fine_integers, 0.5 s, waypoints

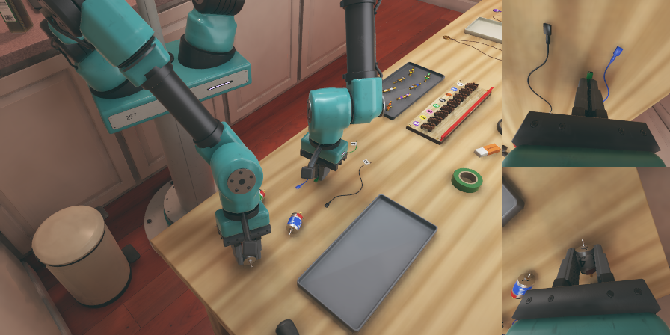R 717 -82 780, 28 -11 -95, -14 -99 8, 27. L 610 181 774, 0 2 -100, -92 -40 -1, 3. Camera 1091 -230 1445, -63 29 -72, 48 88 -6
71663,-8247,77969,30049,-1993,4480,2660,61005,18137,77436,-26118,17187,71,295

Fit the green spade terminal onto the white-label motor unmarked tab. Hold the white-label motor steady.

70361,-4464,84442,33801,-174,6429,54,59116,13179,83735,-29618,11290,-6371,42
